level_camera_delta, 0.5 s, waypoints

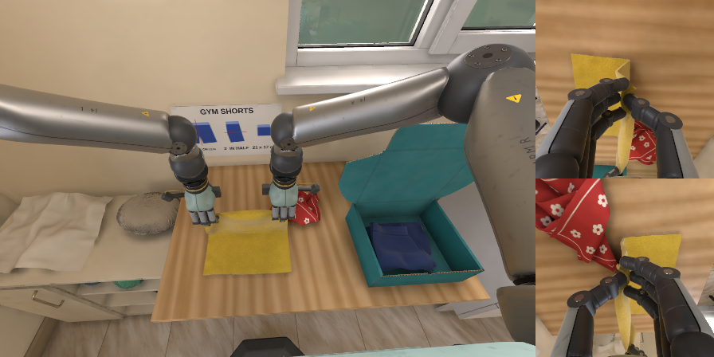R 42 575 370, 0 100 0, 6 0 -100, 1, tips 0 -6 143, 23 3 145, 0 12 148, -23 4 144. L -178 575 356, 0 100 0, -7 0 100, 2, tips 0 7 143, 23 -3 144, 0 -13 148, -23 -3 144. Base. Camera 715, 0 75 66, 100 0 0

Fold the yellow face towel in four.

R502522469516500502499t500507497i500500499m500491497r500500500 L501521471517500501498t500493497i500499500m500510496r500501499 B500500500
